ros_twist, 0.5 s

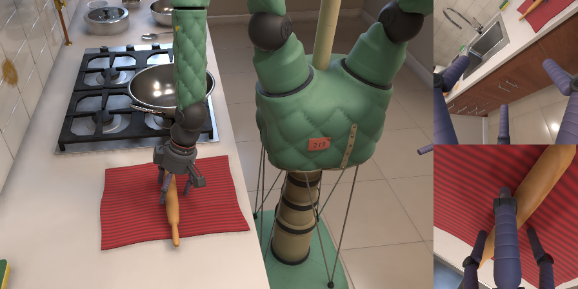R 279 -482 930, 6 -29 -96, -89 42 -19, 76. L 485 66 1149, 7 -94 -33, -97 1 -23, 102. Camera 1020 -434 1704, -76 8 -64, 11 99 -1

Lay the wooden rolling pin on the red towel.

right_twist: {linear: {x: -0.008, y: 0.036, z: 0.160}, angular: {x: 0.00, y: 0.01, z: 0.00}}
right_gripper: {position: 0.098}
left_twist: {linear: {x: 0.000, y: 0.000, z: 0.000}, angular: {x: 0.00, y: 0.00, z: 0.00}}
left_gripper: {position: 0.102}
